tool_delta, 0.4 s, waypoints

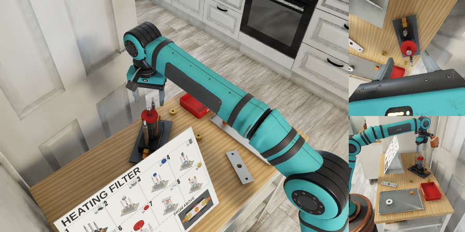R -83 660 651, 1 100 0, -98 1 18, 72. Camera 893, 0 75 66, 100 0 0

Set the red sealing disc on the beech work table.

R499507572499500501500
